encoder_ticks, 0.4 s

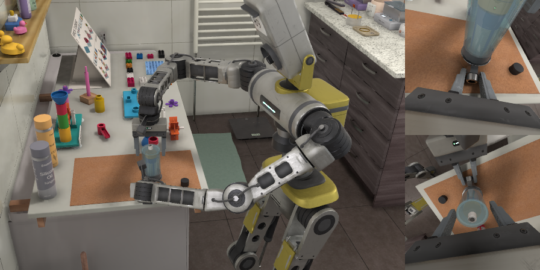R joints 82 52 -83 108 -94 92 -14, 426 -219 136, 0 0 -100, 93 -36 0, 77. L joints 50 -8 -51 43 -93 73 -84, 446 -168 18, -30 -76 -58, -93 37 0, 30. Torso joints 459. Base. Camera 809 1097 1015, -34 -79 -51, -92 39 2
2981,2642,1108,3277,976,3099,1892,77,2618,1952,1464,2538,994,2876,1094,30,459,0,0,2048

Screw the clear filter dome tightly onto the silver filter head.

2980,2641,1109,3276,976,3100,1914,52,2619,1951,1464,2535,994,2877,1094,22,459,0,0,2048
